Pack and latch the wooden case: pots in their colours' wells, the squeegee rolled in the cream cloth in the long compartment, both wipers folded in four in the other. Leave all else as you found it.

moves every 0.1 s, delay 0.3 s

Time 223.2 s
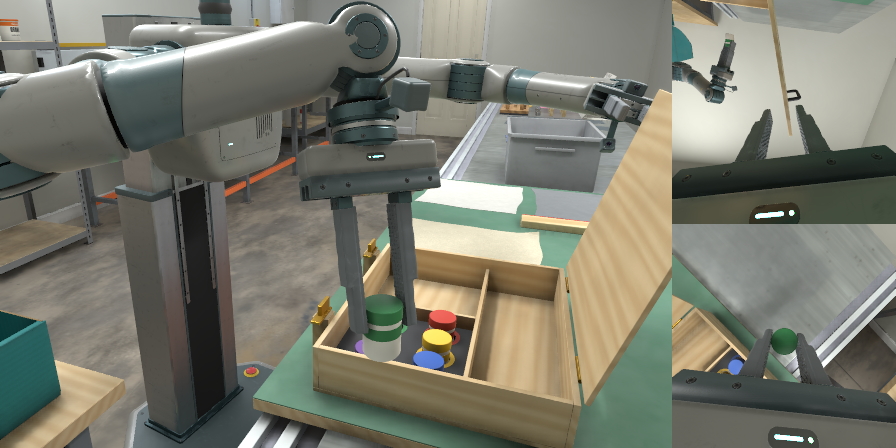C520 R514566360509594466403500475039e427521362 L620529449466501406591525467040e581524572

R509499565500520500500e546444514 L511510552515492492508e494471549
R509501565500521500500e547437518 L509511553517491491500
R508504566501522500500e551450522 L507513554517491491507
R508509564501522500500e553468524 L506515554518491491500
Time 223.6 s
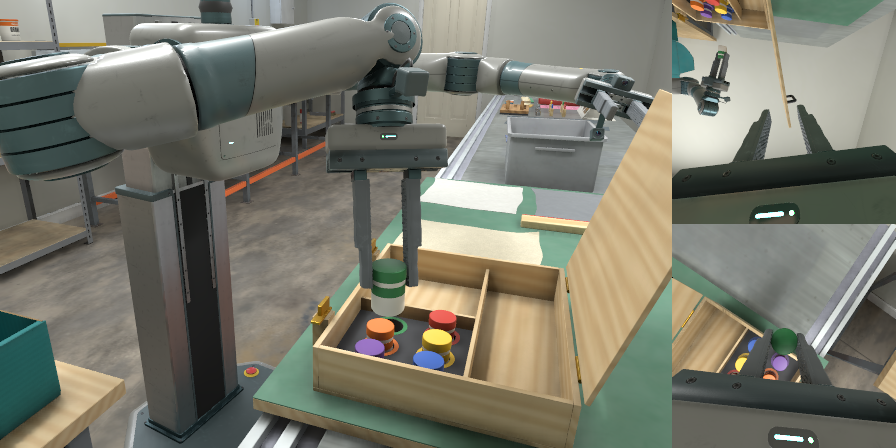C520 R517566380501594465400500495039e441512365 L624532464471514405594523475051e581518587

R509515562501522500500e555476527 L504517553518491491507
R509523558501520500500e553487527 L501519552518491491500
R509530554500517500500 L499520551518492491507
R507540545500512500500 L496521550518492491500
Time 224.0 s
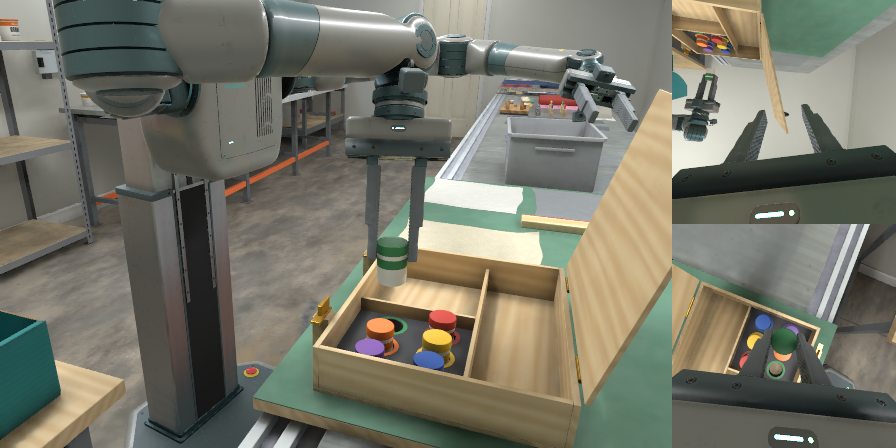C520 R520568400493594466402500519039e456498372 L626536481483533407598518488065e577508603

R506548536 L493522548518492491505
R504552524 L491521543516492491500
R502550515 L490520537514493492503
R501542508 L490517530512494494500
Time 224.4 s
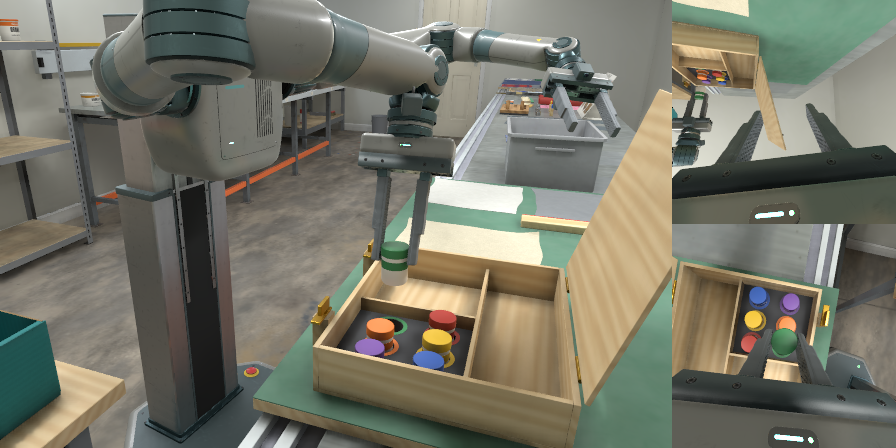C520 R523579415488594467406500534039e470500379 L626543497495551414600509500077e571501617

R500532504 L491513522509496496500
R500520502 L494508514
R499510500 L496503507503499498500
hold
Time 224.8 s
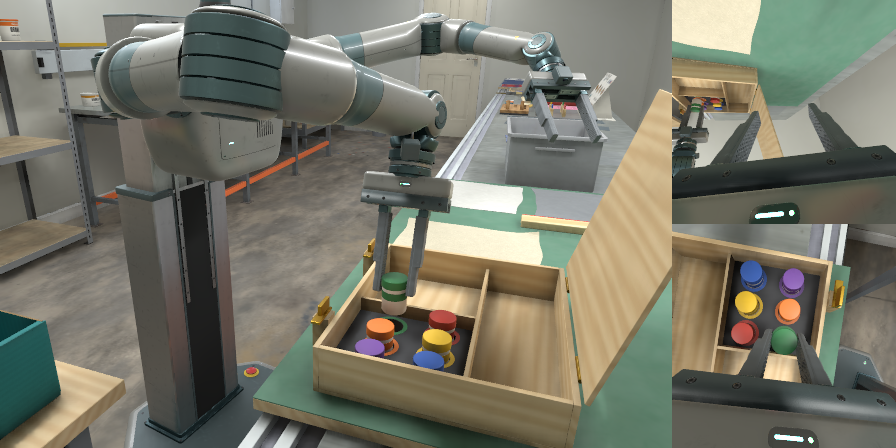C520 R524593419488594467406500534039e475509381 L623549507505562422600502508080e565496625

hold
hold
hold
hold
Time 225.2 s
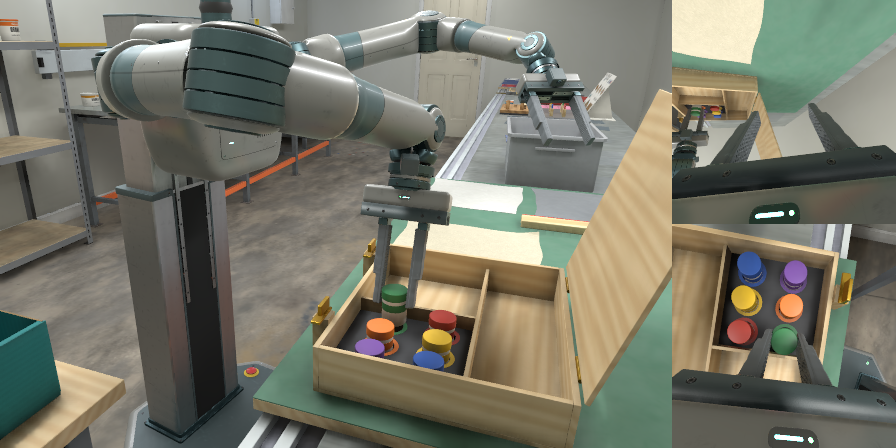C520 R524596419488594467406500534039e476510381 L623550509507564423600500509080e564496626

hold
L498499498
R498500499
L497499498
hold
L498499499
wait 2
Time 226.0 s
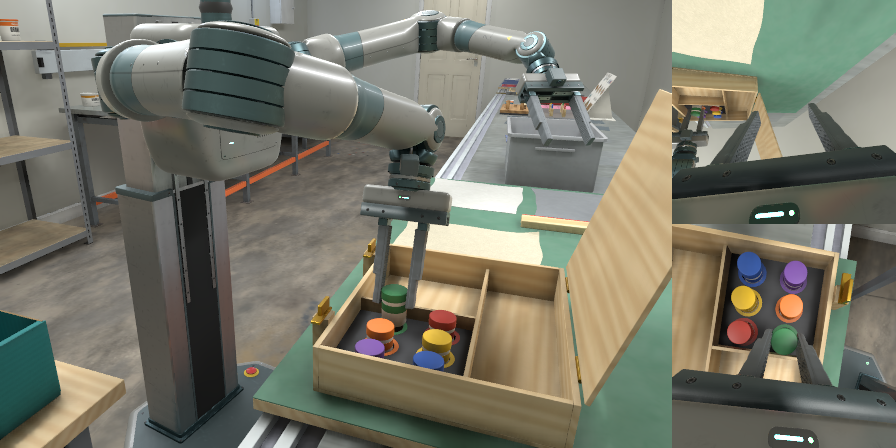C520 R524596419488594467406500534039e475511381 L623551508507564424600500509080e564495626

R498500499
R497501499
R495502499
R495503499
R496502499
hold
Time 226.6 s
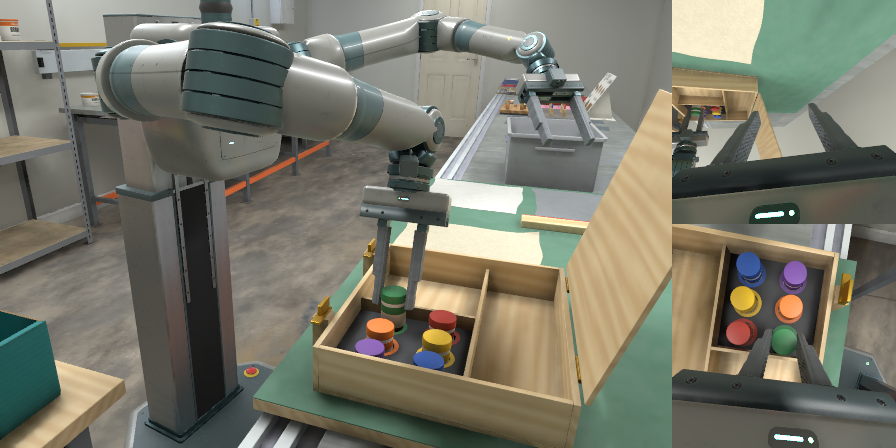C520 R523597419488594467406500534039e475511381 L623551508507564424600500509080e565496626

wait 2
R498500500
hold
R498501500
R498502500
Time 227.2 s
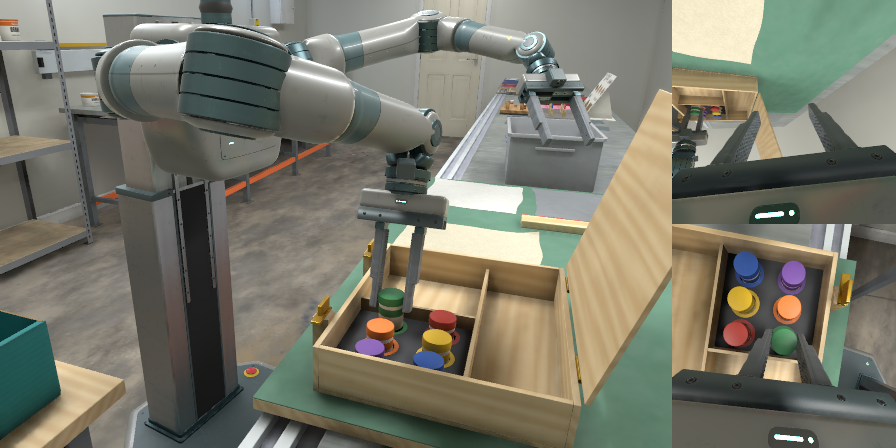C520 R522598418488594467406500534039e475511380 L623551508507564424600500509080e564496626

R498503500
R498503500
R499505500e502501501
R499506500
R499507500
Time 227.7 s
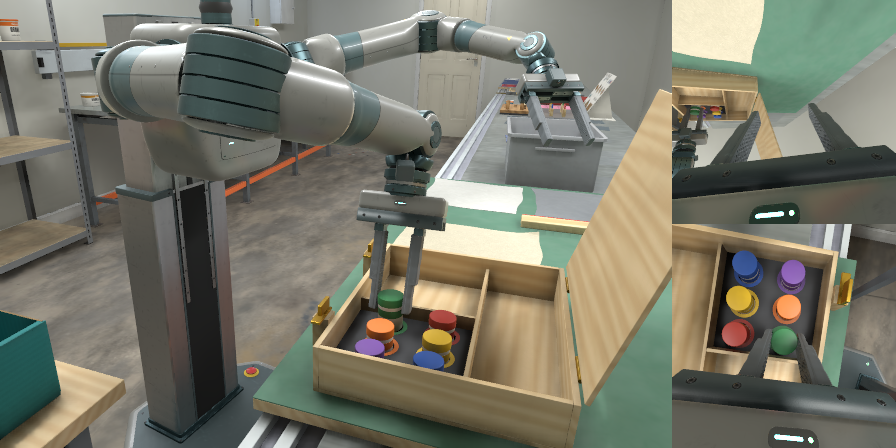C520 R522598418488594467406500534039e475512380 L623551508507564424600500509080e564496626

R499508500
R499508499
R499507499
R498505500
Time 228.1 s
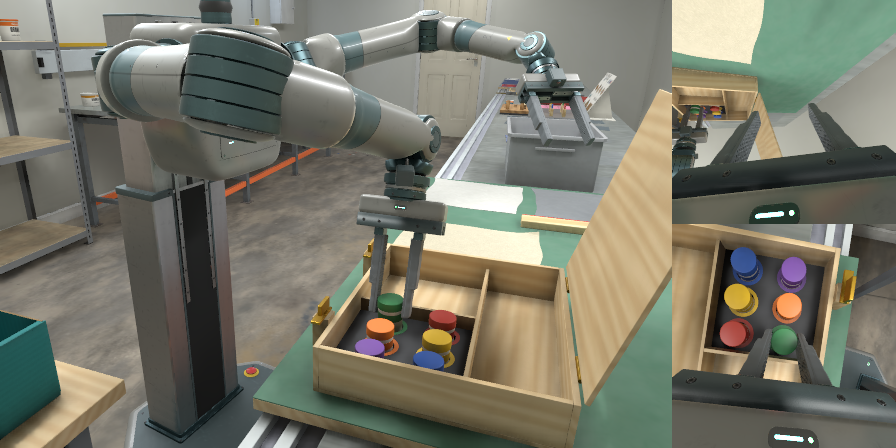C520 R522600419488594467406500534039e475513381 L623551508507564424600500509080e565495626

hold
hold
hold
R499499500
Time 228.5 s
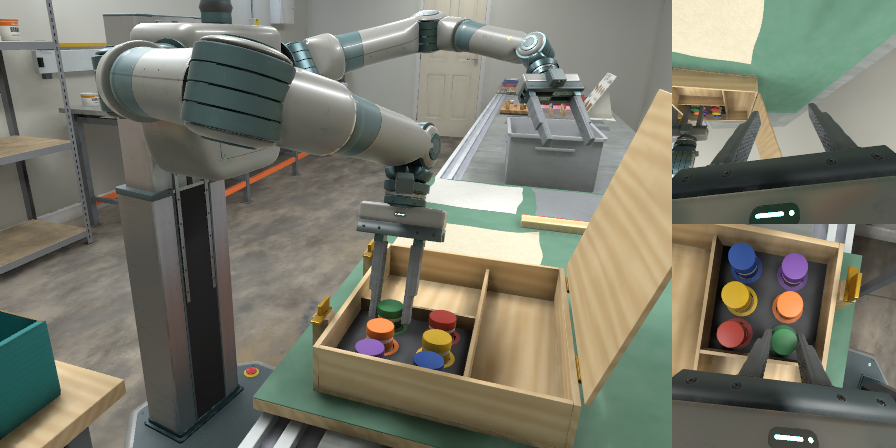C520 R522603418488594467406500534039e475514381 L623551508507564424600500509080e565495626

hold
R499499499500500500510
hold
hold
hold
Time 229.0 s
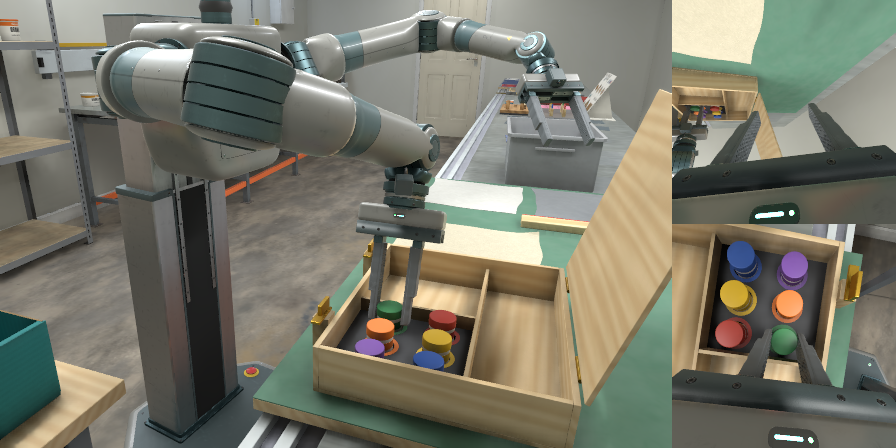C520 R522603418488594467406500534049e475514381 L623551508507564424600500509080e565495626

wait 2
R499496500 L501500504502498501500
R499492500 L504501508504495503500
R499488501 L508503514506491505500e500496498
R499486501 L512505519508488506503e501499498
R499484501 L515507524510486507500e501502499
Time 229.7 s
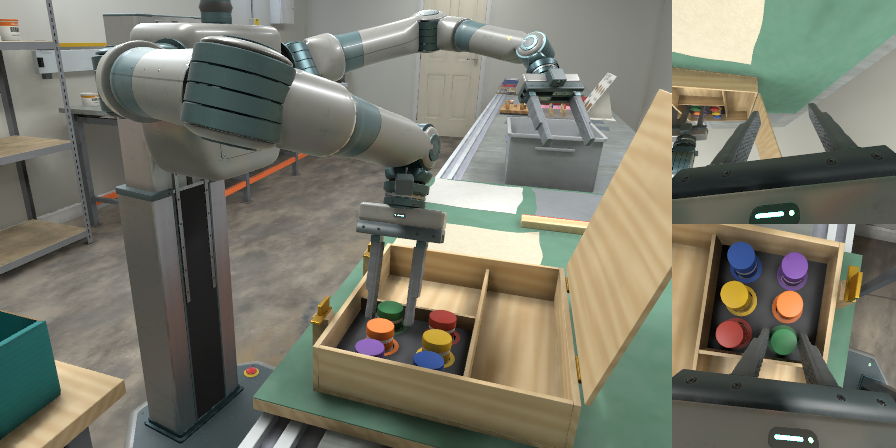C520 R522602418488594467406500534049e475514381 L623551509507565425599501510080e564495626

R499482501 L517509527511484508504e502500497
R499480501 L518512528512483508500e503498494
R499478502 L517513528512483508505e504497492
R500476503501500499500 L517514528512483508500e505497490
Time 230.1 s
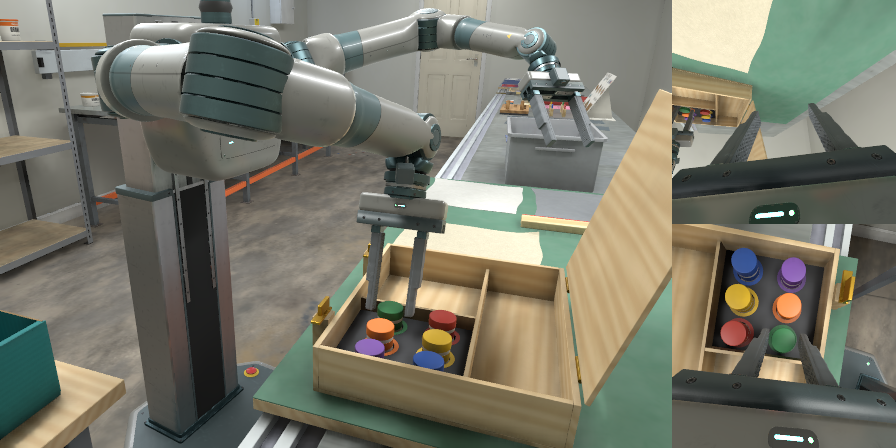C520 R522597419488594467406500534049e475511381 L628554517513574434596507526080e564494626

R500475504502500499500 L516515527512483509500e506500489
R501474507503500499500 L515517527512483509500e507500487
R501474508504500499500 L515519526513482509503
R502474510504500498500 L514520525513483508500e508498483
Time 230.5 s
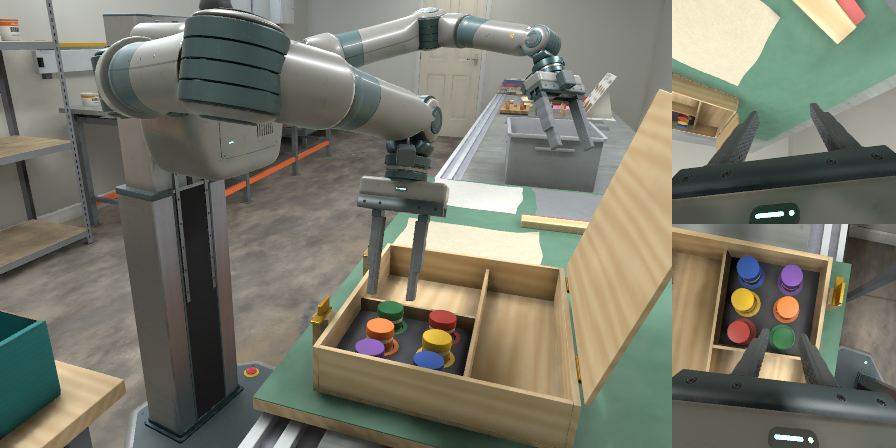C520 R523590420489594468406500534049e474507381 L634558526516583446589512544085e565494625

R502475511505500498500 L513522524513483508500e510502481
R503476515506500498500 L511523523512483508500e511504480
R504478518506500498503 L510525522512483509500
R504480520507500498500 L509526520512482509500e512505476
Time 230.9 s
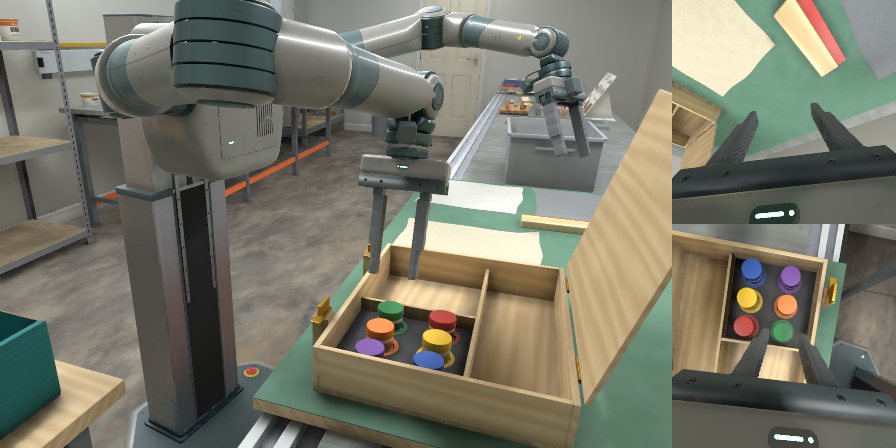C520 R523583422490595472406500534049e473503380 L638564532516589458579513559088e567493621

R504481521507500497500 L508527518513483509504e513509474
R504483522507500497500 L507528517513483508500
R505486525507500497500 L506529516512483508500
R505489526507500497500 L505529514512483508500
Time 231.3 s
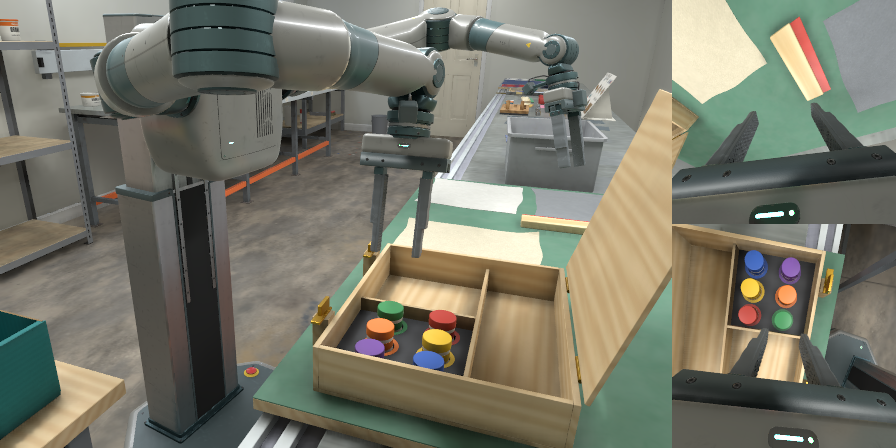C520 R525577428492597479406500534052e473500381 L641573539513595473566512575092e570495615

R505490527507500497503 L504530513512483508500
R505492526507500498500 L502530512512483509500
R504494526507500498500 L501530510512483508503
R504495525507500498500 L501530508510487506500
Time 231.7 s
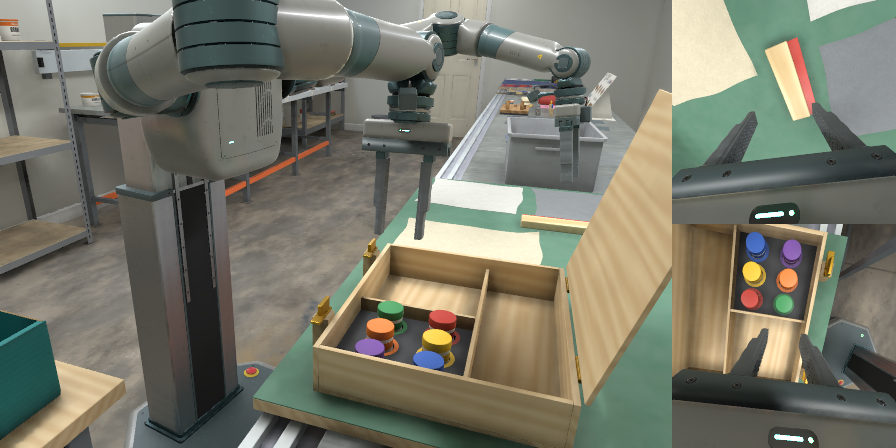C520 R527573436495599486406500534055e474499382 L643582544508599487550507586092e574498607

R503497523506500498500 L500531506507491504500
R503497521505500498500 L500531505
R503498520505500498500e506501504 L500531504
R502498517504500498500 L500529503
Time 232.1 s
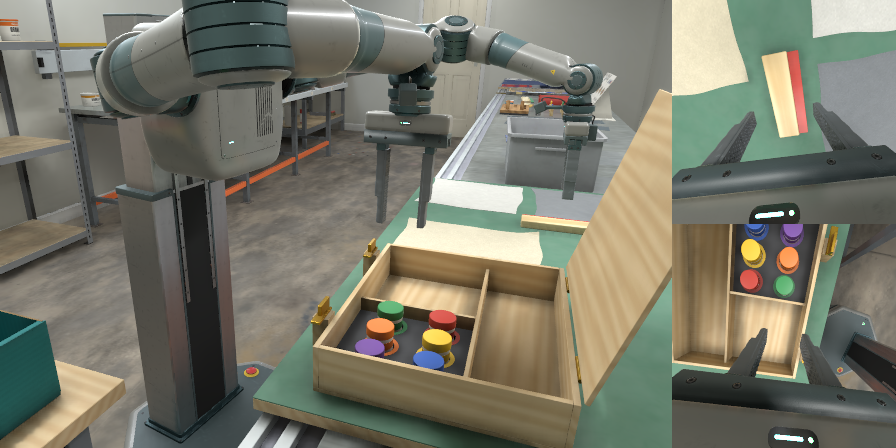C520 R528572444497600493406500534055e476500383 L644592547501600499536501593095e577501597

R501499514504500498500 L500526501500500500503
R501499512 L499521500
R501499510503500499500 L499515500
R500499507
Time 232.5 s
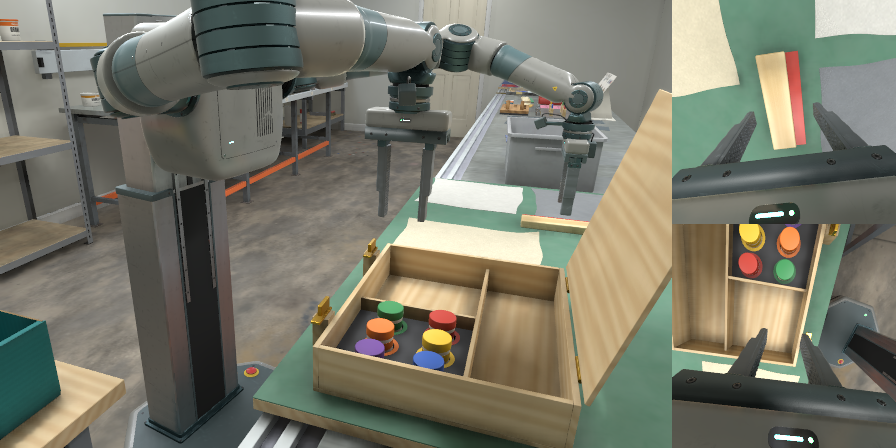C520 R530571450499600497406500534055e478499384 L645602548500600500534500594098e579507595

L499503500
hold
hold
hold
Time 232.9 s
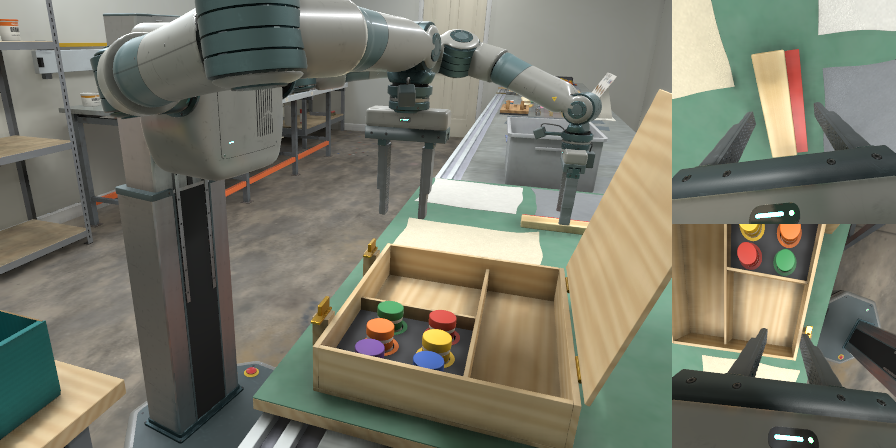C520 R530571452500600499406500534055e479500385 L645606548499600500534500594098e579509595

L498508500
L498517500
L497519500
L498515500
hold
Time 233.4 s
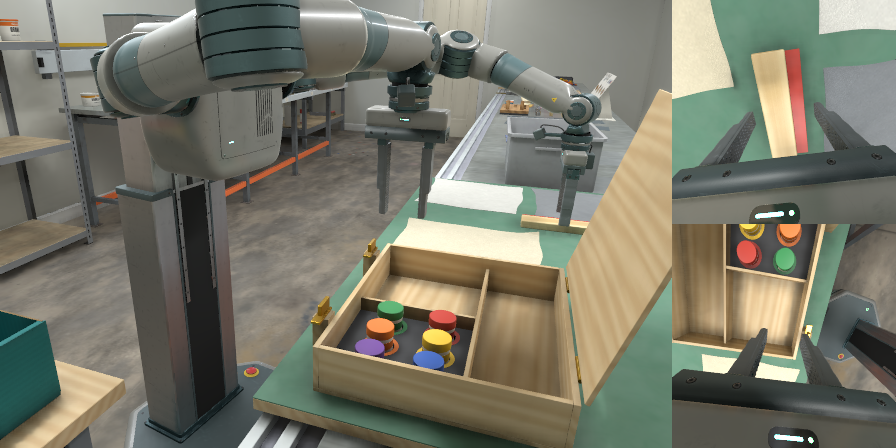C520 R530571452500600500406500534055e479500385 L645608548499600500534500594098e579510594

hold
hold
hold
L498499500500500500493
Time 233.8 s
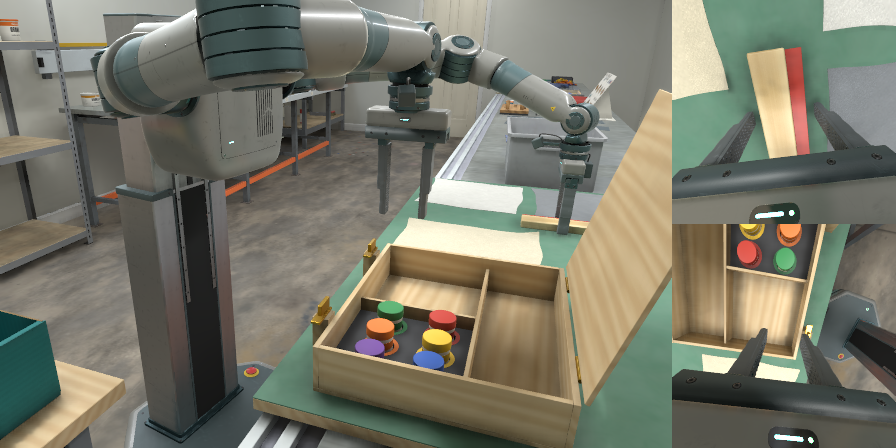C520 R530571452500600500406500534055e479500385 L645612548499600500534500594098e579512594

hold
L498499499500500500493
hold
L499498499500500499493
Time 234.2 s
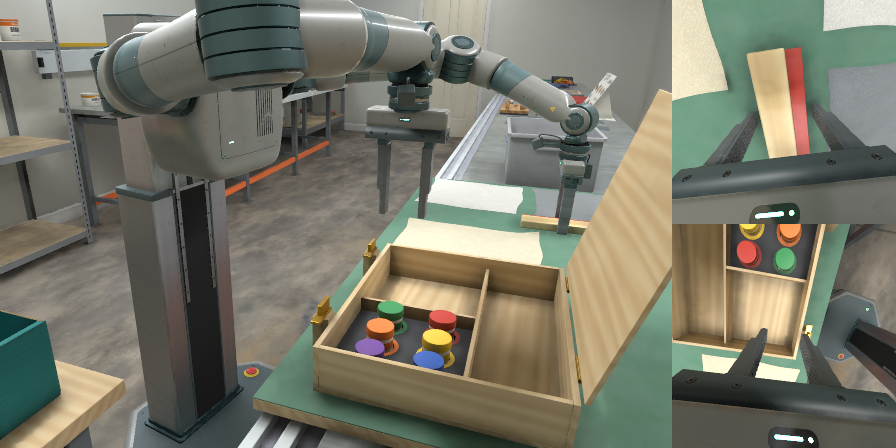C520 R530571452500600500406500534055e479500385 L644612548499600500534500594091e579513594

L499498500
L499498500500500500493
hold
L498498500500500500493
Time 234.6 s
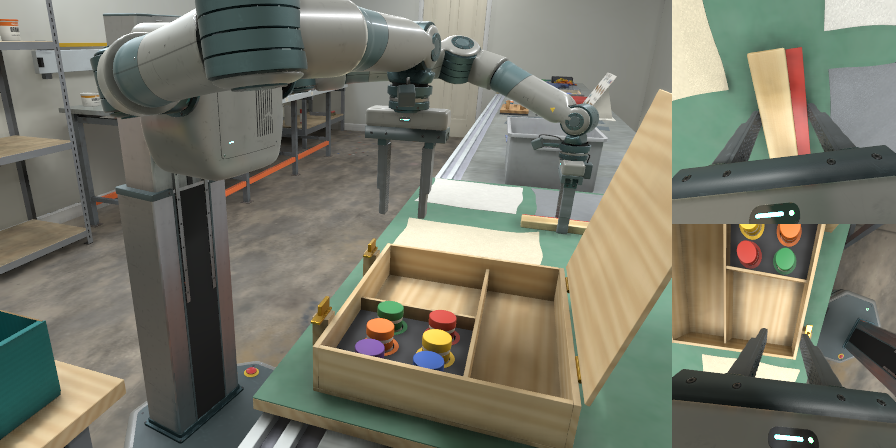C520 R530571452500600500406500534055e479500385 L644612548500600500534500594077e579512594

hold
hold
L498498500500499500504
hold
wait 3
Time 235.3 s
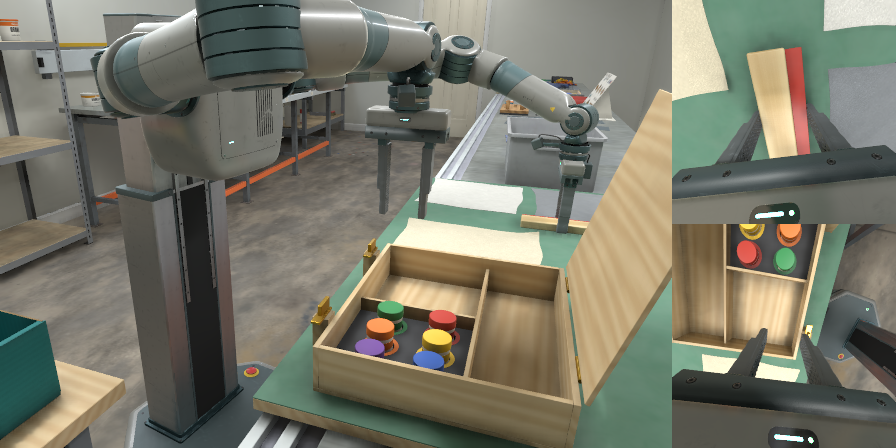C520 R530571452500600500406500534055e479500385 L644612548500600500534500594072e579512594

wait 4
L499497500
hold
hold
L498493499
L497487499
L495479498e499495503
L492473497500501500500e499495506
L487469494500503500500e497492510
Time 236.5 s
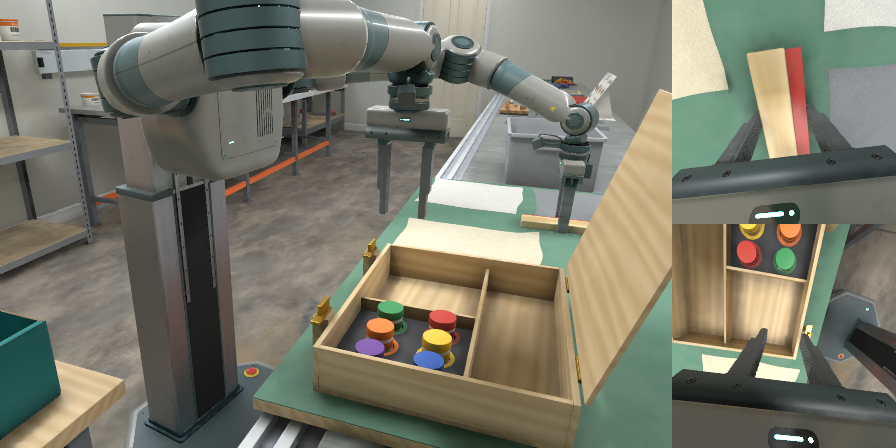C520 R530571452500600500406500534055e479500385 L644611548500600500534500594072e579512594

L482468493500506500500
L477470490500511500500
L474473489500517500500
L471477487500521500500
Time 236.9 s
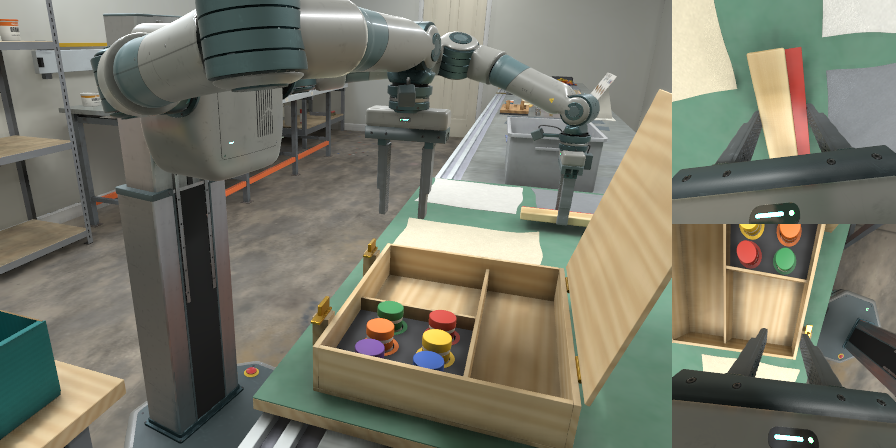C520 R530571452500600500406500534055e479500385 L642604546500600500535500594072e578509598

L469480487500523500500
L467483486500523500500
L466485485500523500500
L465487485500523500500
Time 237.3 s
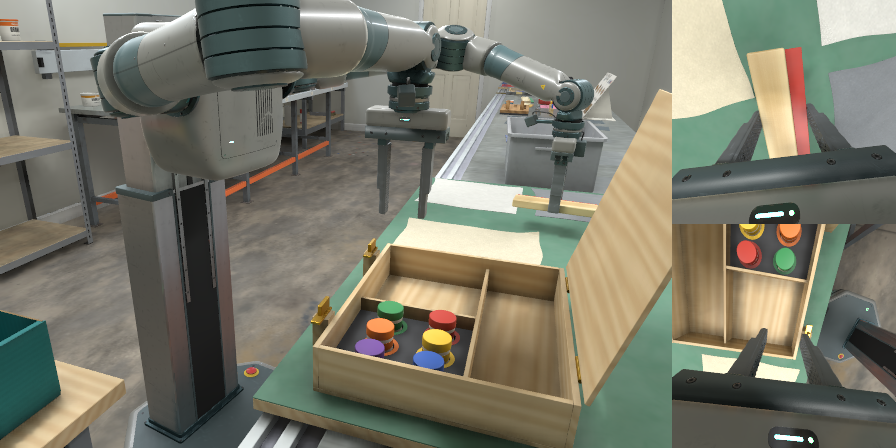C520 R530571452500600500406500534055e479500385 L635596543500600500551500586072e576504602

L464490485500524501500
L464491485500524501500
L464493485500524501500e499493499
L464494485500523500500
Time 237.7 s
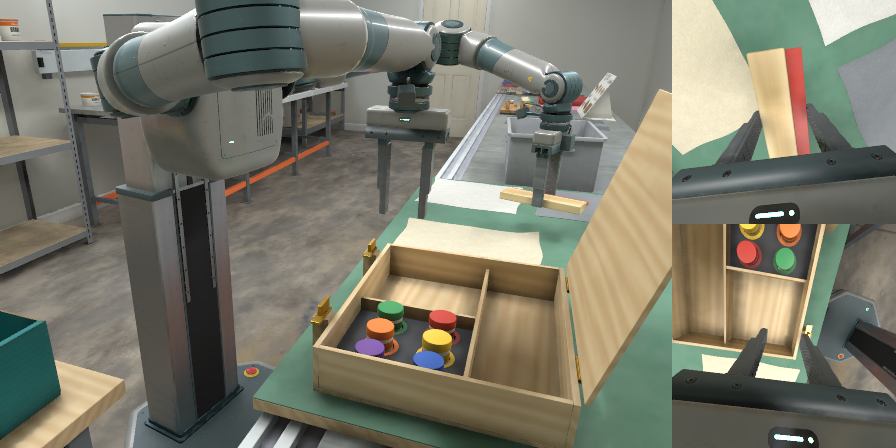C520 R530571452500600500406500534055e479500385 L625592539500600500570500571072e575502605

L464495485500523500500
L463496485500524500500
L463498485500524500500
L463499485500524501500
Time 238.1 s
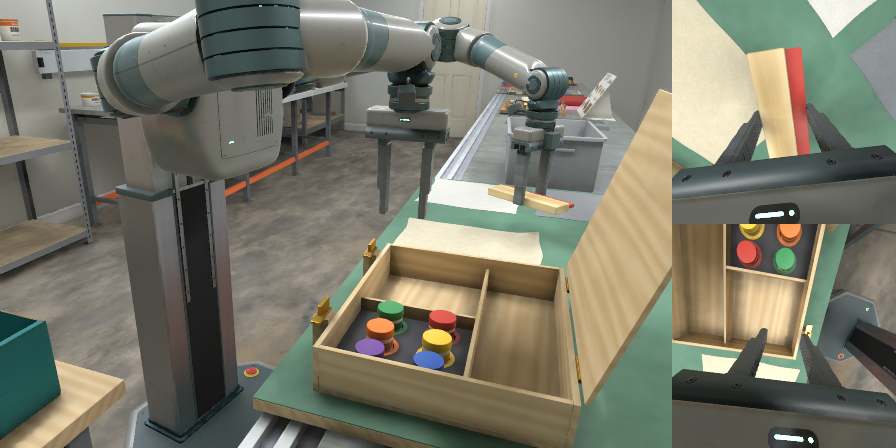C520 R530571452500600500406500534055e479500385 L614591534500600500586500551072e574499606

L463500485500523501500
L464501485500523501500
L464503486500524500500
L464504486500524500500e503500489
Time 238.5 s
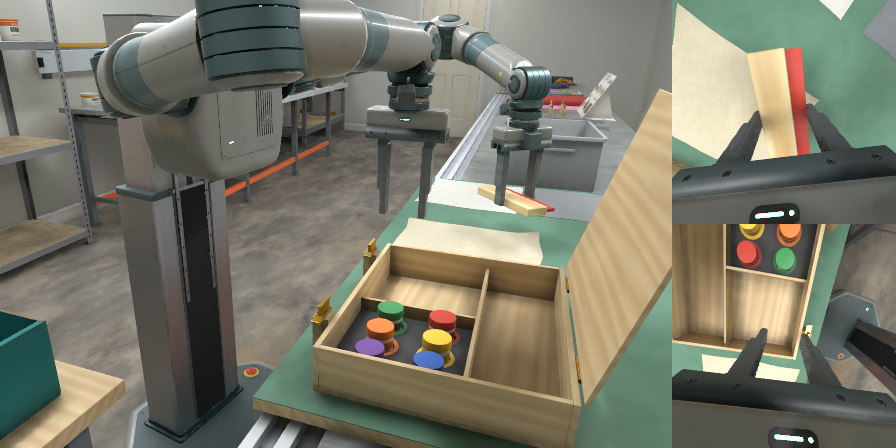C520 R530571452500600500406500534055e479500385 L603591529500600500596500527072e575499606

L463506486500524500500e503498488
L464508486500523500500
L465509486500523500500
L466512487500524501500
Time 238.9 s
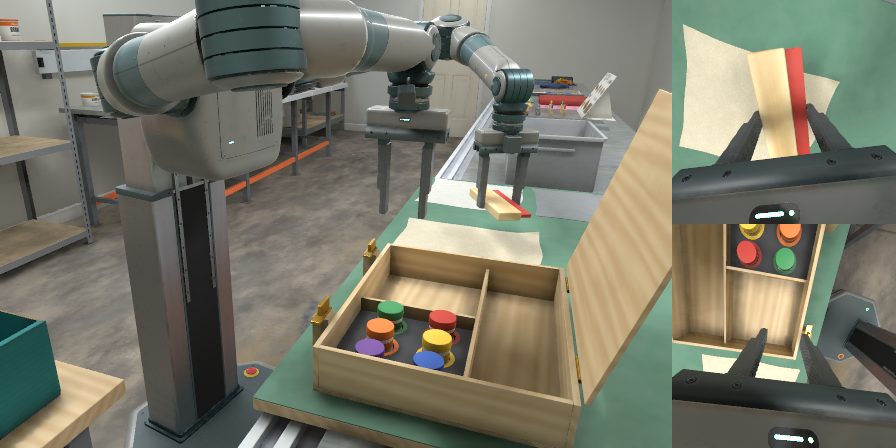C520 R530571452500600500406500534055e479500385 L593592525500600500600500502072e575499604

L467514487500523501500
L469518488500518501500
L471521490
L477524492
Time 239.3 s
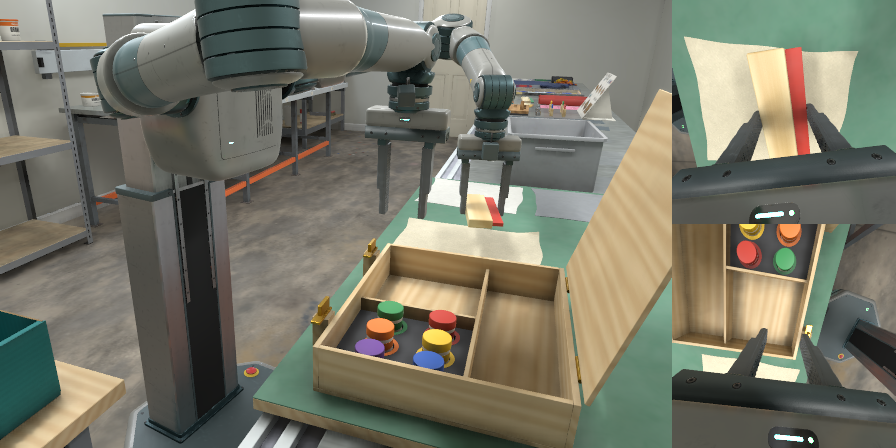C520 R530571452500600500406500534055e479500385 L581596520500600500597500474072e576500600

L483524494499502500500
L489521496
L493517498
L496513499
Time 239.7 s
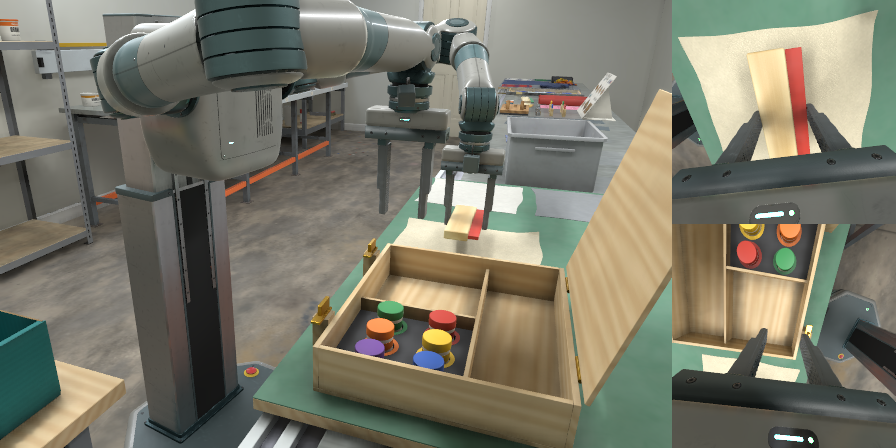C520 R530571452500600500406500534055e479500385 L575602517500600500594500465072e578503595

L498511500e502505494
L499509500
L498508500
hold
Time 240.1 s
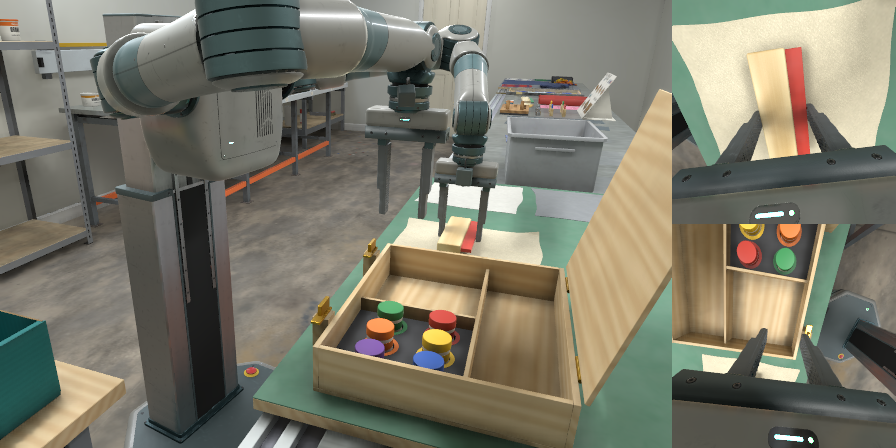C520 R530571452500600500406500534055e479500385 L573608516500600500593500464072e579506594

hold
hold
hold
hold
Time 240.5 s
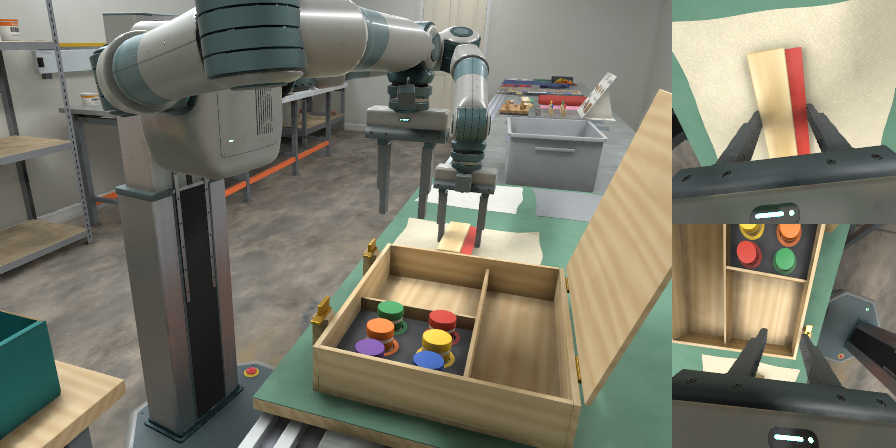C520 R530571452500600500406500534055e479500385 L572611516500600500594500465072e579507593

hold
L500499500
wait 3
L499499500501500500514
hold
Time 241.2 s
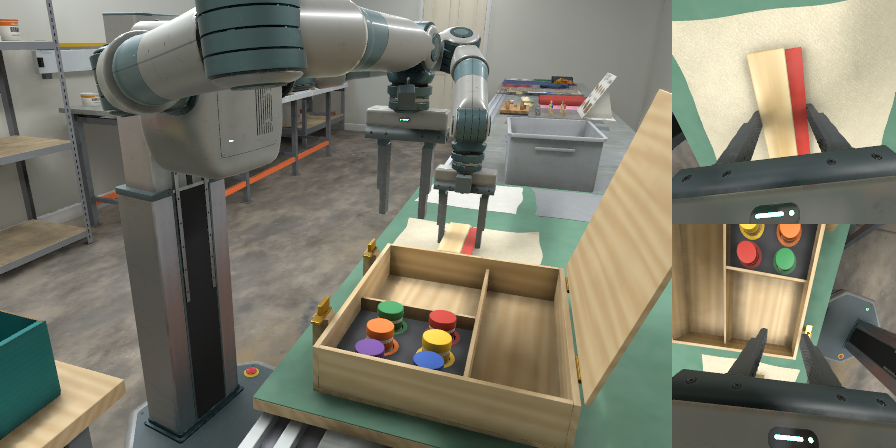C520 R530571452500600500406500534055e479500385 L573611516500600500594500465072e579507593

hold
hold
hold
hold
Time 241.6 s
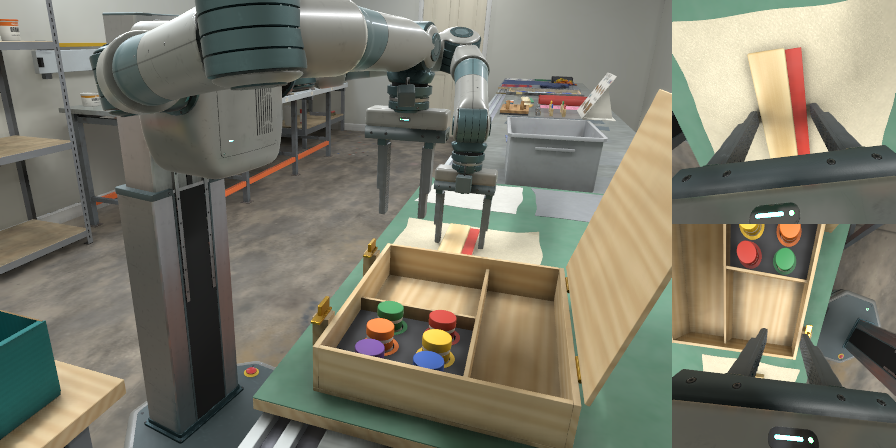C520 R530571452500600500406500534055e479500385 L573611516500600500593501465086e579507593

L499495500
L499490500
L498484500
L498479500
L497475500500503500500
L497472500500506500500
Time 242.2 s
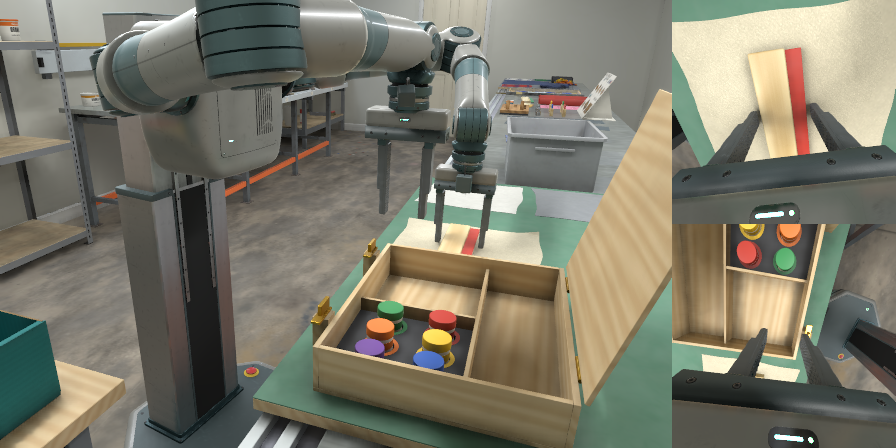C520 R530571452500600500406500534055e479500385 L573610516500600500593500465086e579506593

L496470499500511499500
L496469499500515500500
L495470498500518500500e496482500
L494470498500520500500
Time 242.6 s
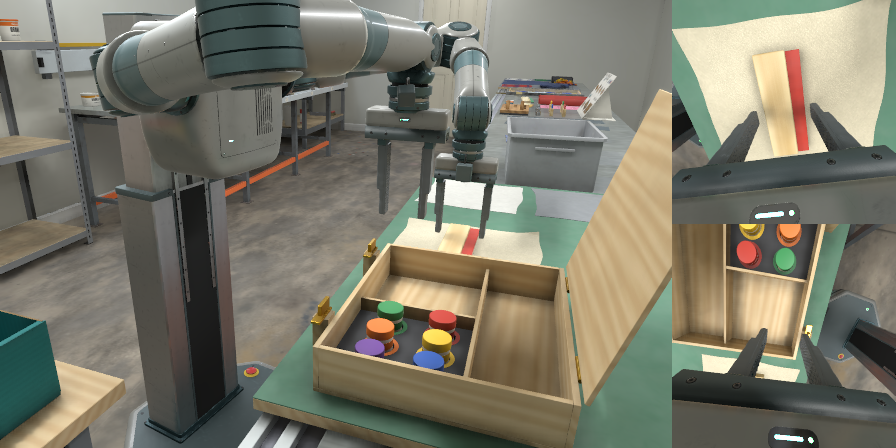C520 R530571452500600500406500534055e479500385 L572602516500600500592500461086e578502595

L493470497500521500500
L492470497500521500500
L491472497500519500500
L492476497500518500500
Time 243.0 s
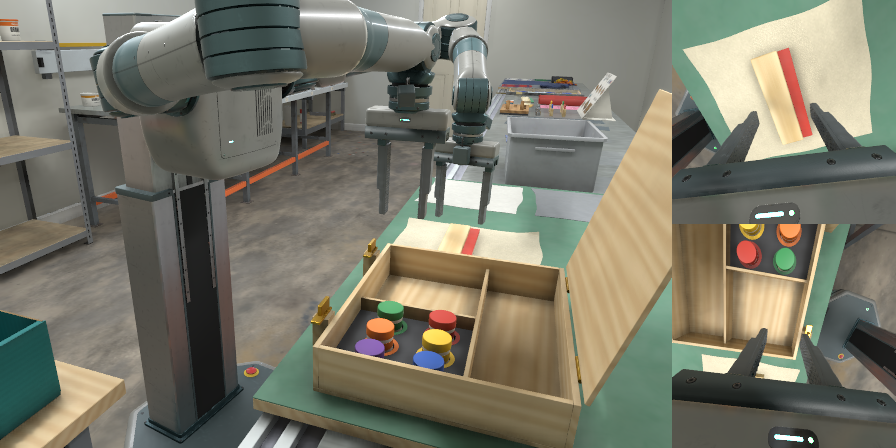C520 R530571452500600500406500534055e479500385 L571593516500600500583500445086e577497596

L492481497500514500500
L494485497500511500500
L495490498
hold
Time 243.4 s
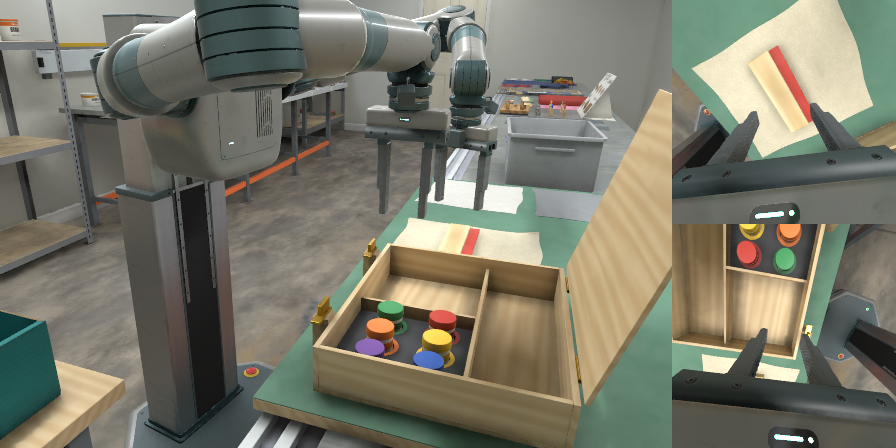C520 R530571452500600500406500534055e479500385 L569585515500600500570500429086e576493596

hold
hold
hold
B499504503
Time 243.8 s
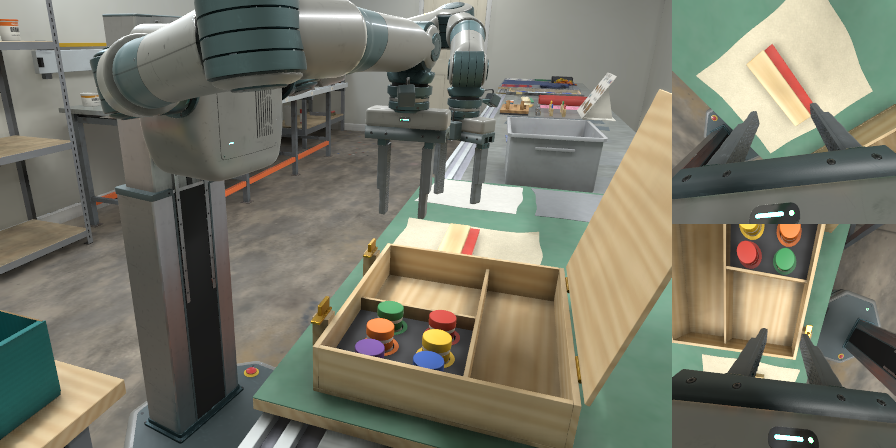C520 R530571452500600500406500534055e479500385 L568582514500600500565500424086e576492596

B497515510
B494530519
B491544528
B489553534
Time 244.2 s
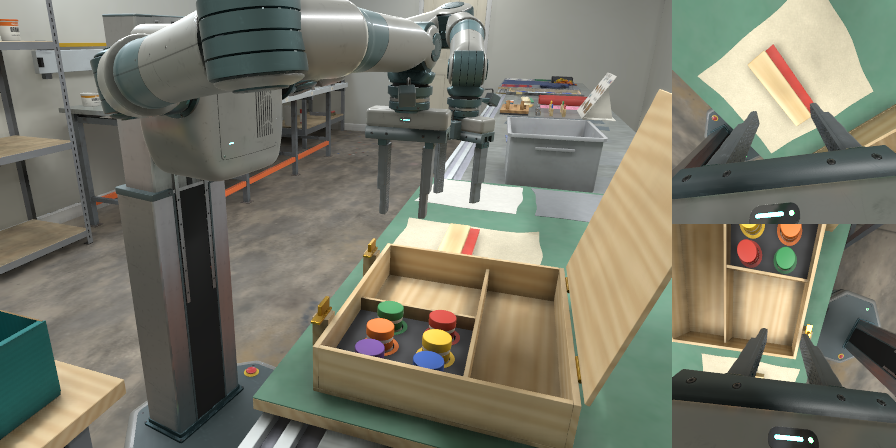C520 R531571454500600500406500533055e481500388 L568582517500600500566500425086e576492600

B489557537
L499499500 B489554535
B491545530
B493531521
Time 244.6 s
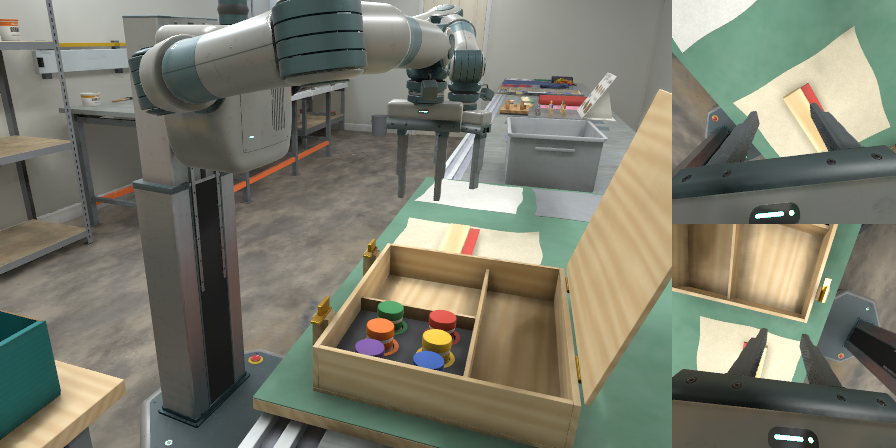C520 R545571487500600500403500524055e501500414 L576583552500600500572500431086e575492634

B497515511
hold
hold
hold
